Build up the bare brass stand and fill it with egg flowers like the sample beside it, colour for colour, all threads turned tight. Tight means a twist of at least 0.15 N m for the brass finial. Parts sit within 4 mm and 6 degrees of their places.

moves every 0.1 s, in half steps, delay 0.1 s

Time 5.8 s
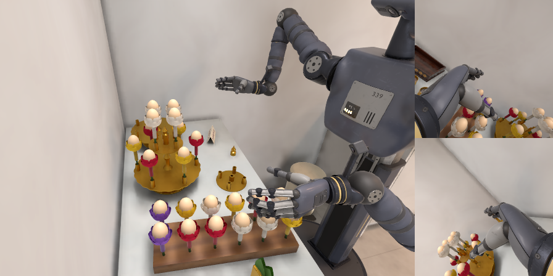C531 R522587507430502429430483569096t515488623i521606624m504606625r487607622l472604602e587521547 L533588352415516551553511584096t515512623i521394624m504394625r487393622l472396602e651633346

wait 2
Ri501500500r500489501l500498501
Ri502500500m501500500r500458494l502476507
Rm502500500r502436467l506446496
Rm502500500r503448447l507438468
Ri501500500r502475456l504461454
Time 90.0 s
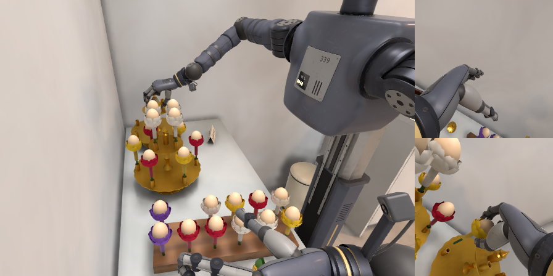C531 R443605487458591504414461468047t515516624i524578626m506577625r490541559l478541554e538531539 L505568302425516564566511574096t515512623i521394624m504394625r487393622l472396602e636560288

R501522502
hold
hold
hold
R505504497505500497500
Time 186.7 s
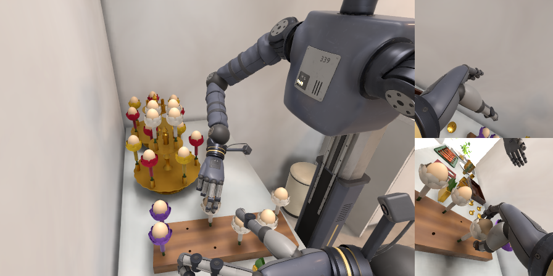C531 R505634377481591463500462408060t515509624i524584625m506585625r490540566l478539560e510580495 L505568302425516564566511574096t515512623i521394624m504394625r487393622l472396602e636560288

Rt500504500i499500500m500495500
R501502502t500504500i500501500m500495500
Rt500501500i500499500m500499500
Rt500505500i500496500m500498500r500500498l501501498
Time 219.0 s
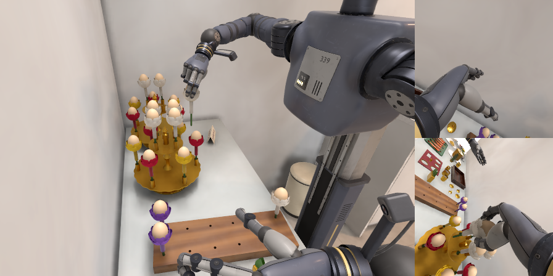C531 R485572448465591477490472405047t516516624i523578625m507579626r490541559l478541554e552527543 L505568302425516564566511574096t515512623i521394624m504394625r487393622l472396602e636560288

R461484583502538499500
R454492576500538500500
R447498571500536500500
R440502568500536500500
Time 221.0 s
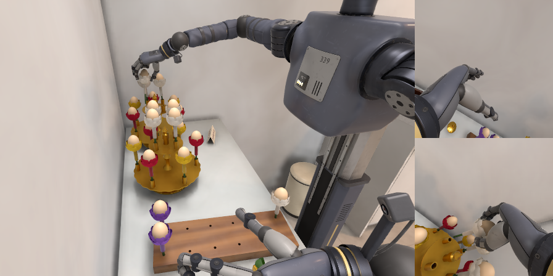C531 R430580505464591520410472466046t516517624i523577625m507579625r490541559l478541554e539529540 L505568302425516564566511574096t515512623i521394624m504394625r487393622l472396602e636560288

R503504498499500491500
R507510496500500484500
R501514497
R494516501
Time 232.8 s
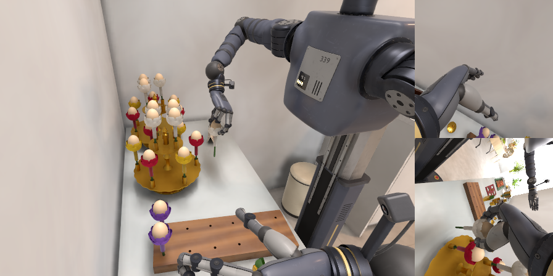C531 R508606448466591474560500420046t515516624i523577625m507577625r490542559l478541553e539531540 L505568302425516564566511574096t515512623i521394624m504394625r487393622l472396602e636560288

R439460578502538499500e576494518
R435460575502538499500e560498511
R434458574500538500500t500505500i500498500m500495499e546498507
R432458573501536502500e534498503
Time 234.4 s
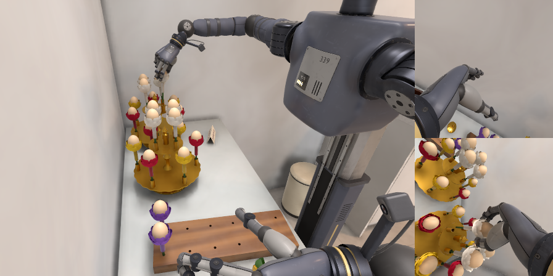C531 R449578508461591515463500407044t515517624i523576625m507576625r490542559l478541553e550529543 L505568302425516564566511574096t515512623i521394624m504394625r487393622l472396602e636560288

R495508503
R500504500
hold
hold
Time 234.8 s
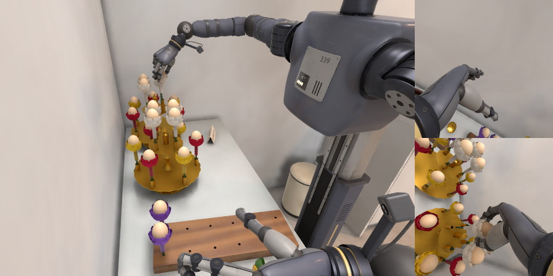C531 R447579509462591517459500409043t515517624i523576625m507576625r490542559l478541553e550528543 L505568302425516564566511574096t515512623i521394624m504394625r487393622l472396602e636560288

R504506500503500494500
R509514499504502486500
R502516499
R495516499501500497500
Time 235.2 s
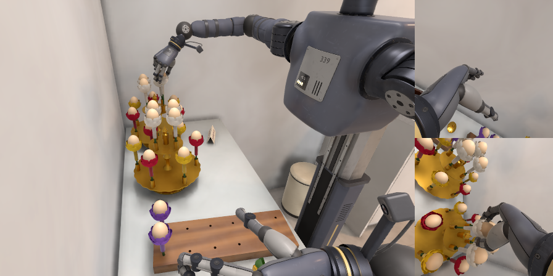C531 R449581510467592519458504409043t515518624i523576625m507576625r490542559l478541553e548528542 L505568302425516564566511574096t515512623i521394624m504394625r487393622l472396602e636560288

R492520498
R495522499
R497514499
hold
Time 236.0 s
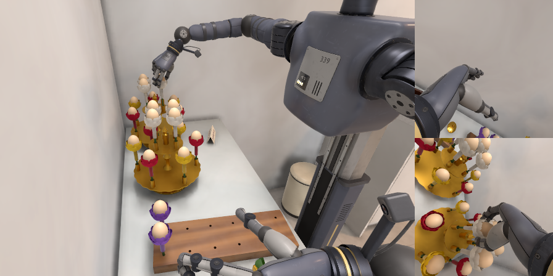C531 R447586509467593519458504409043t515518624i523575625m507576625r490542559l478541553e546529542 L505568302425516564566511574096t515512623i521394624m504394625r487393622l472396602e636560288

R503510501
R503520501
R504520500
R504514500
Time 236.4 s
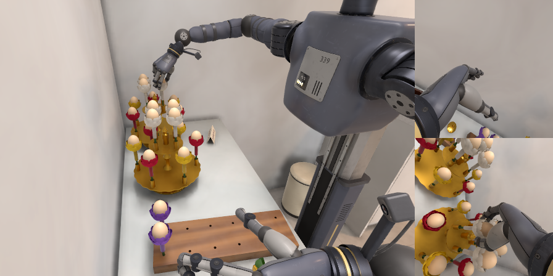C531 R447589509467593519458504409043t515518624i523575625m507576625r490542559l478541553e546529542 L505568302425516564566511574096t515512623i521394624m504394625r487393622l472396602e636560288

R503506501
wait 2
Rt500502500m500497500
Rt500499500m500499500
Rt500498500i500502500m500502500
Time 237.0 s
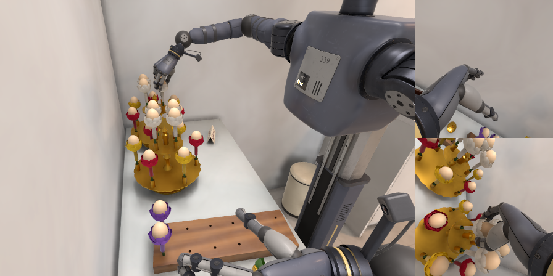C531 R448590509467592519458504409043t515518624i523575625m507576625r490542559l478541553e546529542 L505568302425516564566511574096t515512623i521394624m504394625r487393622l472396602e636560288

Rt500497500i500503500m500503500
Rt500497500i500505500m500504500
Rt500493500i500508500m500508500r500500502l500500501
Rt500486500i500515500m500515500r500500503l501499504
Rr500500504
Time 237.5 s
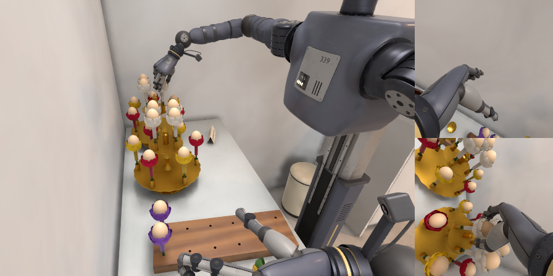C531 R448590509467593519458504409052t515513624i523580625m507580626r490542559l478541553e546529542 L505568302425516564566511574096t515512623i521394624m504394625r487393622l472396602e636560288

Rt500491500l500500503
Rr500500502l500500502
Rr500500502
hold
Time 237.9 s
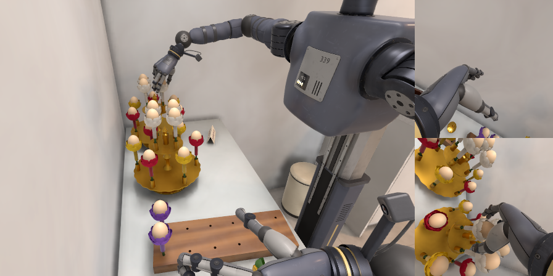C531 R448590509467593519458504409077t515501624i523593625m507593626r490542563l478540557e546529542 L505568302425516564566511574096t515512623i521394624m504394625r487393622l472396602e636560288

R500490500r500500502
R500472500r500499501l501499501
R500450500r500499501
R500432500r500499501
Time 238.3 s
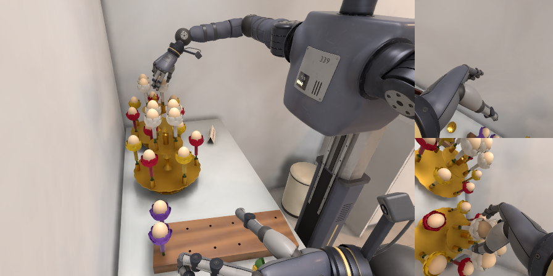C531 R448586509467593519458504409078t515500624i523593625m507593625r490541565l479540559e546529542 L505568302425516564566511574096t515512623i521394624m504394625r487393622l472396602e636560288

R500416500
R502406499
R500400500
R500400500
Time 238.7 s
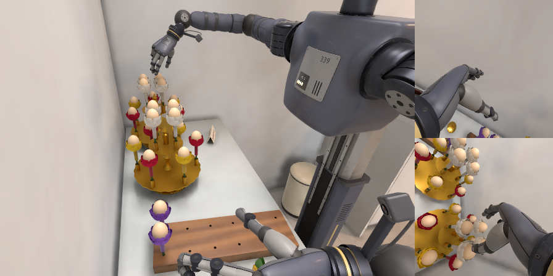C531 R448570509467592519458504409078t515500624i523593625m507593625r490540566l479539559e547528542 L505568302425516564566511574096t515512623i521394624m504394625r487393622l472396602e636560288

R500404500
R500410500
R499424498
R497438499
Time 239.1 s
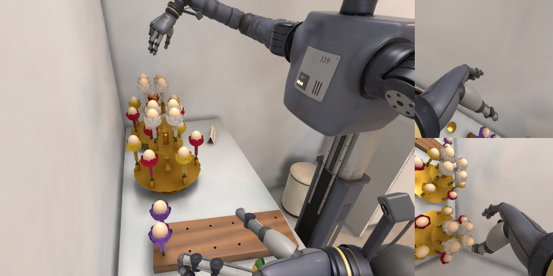C531 R448547510467592519458504409078t515500624i523593625m507593625r490540566l479539559e543527541 L505568302425516564566511574096t515512623i521394624m504394625r487393622l472396602e636560288

R500460500
R500482500
hold
hold
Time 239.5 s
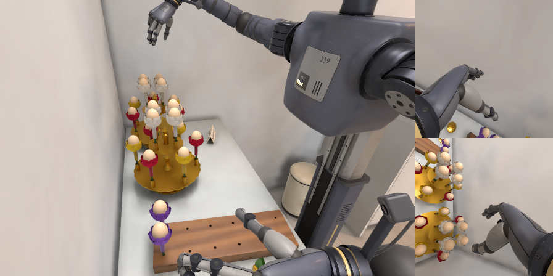C531 R448540509467593519458504409078t515500624i523593625m507593625r490540566l479539559e540527540 L505568302425516564566511574096t515512623i521394624m504394625r487393622l472396602e636560288

hold
hold
hold
hold
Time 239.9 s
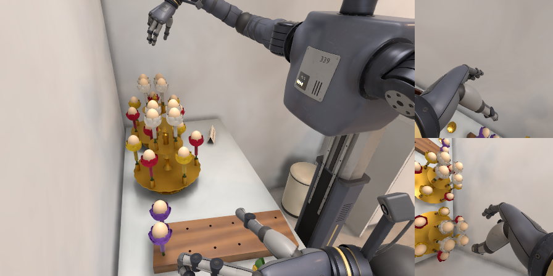C531 R448540509467593519458504409078t515500624i523593625m507593625r490540566l479539559e540527540 L505568302425516564566511574096t515512623i521394624m504394625r487393622l472396602e636560288

hold
hold
hold
hold
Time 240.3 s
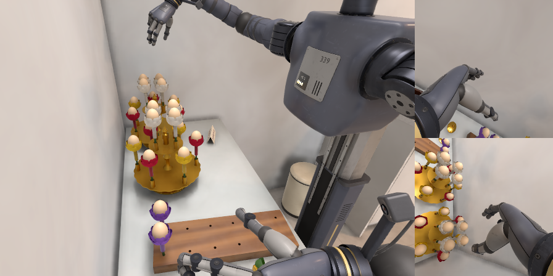C531 R448540509467593519458504409078t515500624i523593625m507593625r490540566l479539559e540527540 L505568302425516564566511574096t515512623i521394624m504394625r487393622l472396602e636560288

hold
hold
hold
hold
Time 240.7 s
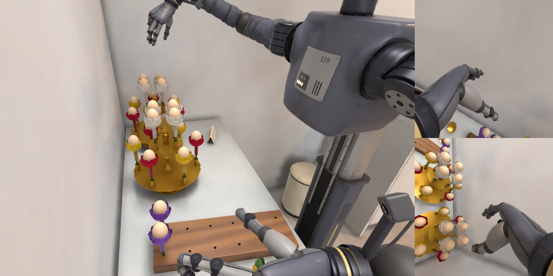C531 R448540509467593519458504409078t515500624i523593625m507593625r490540566l479539559e540527540 L505568302425516564566511574096t515512623i521394624m504394625r487393622l472396602e636560288

done
